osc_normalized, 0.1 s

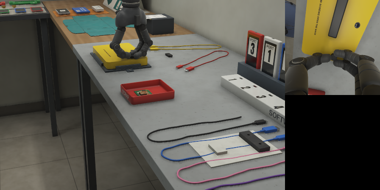R 530 -581 886, -1 0 -100, 85 -53 -1, 5, tips 0 -15 158, 15 12 160, -15 13 160. Base. Camera -637 -1195 1278, 83 41 -37, 44 -90 -1

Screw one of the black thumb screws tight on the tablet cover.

[-0.006, -0.004, -0.004, 0.001, 0.007, 0.228, 0.89, 0.000, -0.008, 0.001, 0.000, 0.008, 0.001, 0.000, 0.013, 0.001, 0.000, 0.000, 0.000]
